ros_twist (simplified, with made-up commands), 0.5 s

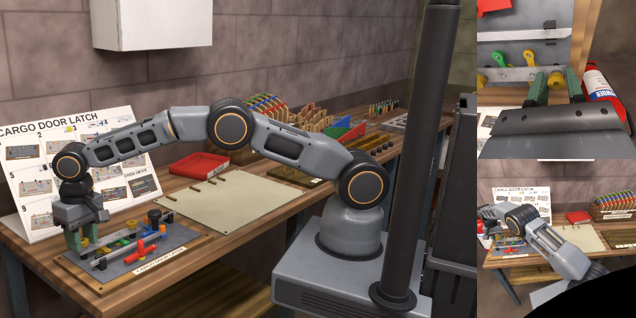R 594 306 56, -1 0 -100, 11 99 0, 33. Base. Camera -83 941 562, 40 -86 -33, -90 -43 3

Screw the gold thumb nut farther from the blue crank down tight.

twist: {linear: {x: 0.000, y: 0.000, z: 0.000}, angular: {x: 0.00, y: 0.00, z: -0.23}}
gripper: {position: 0.000}
cmd_vel: {linear: {x: 0.000, y: 0.000}, angular: {z: 0.000}}
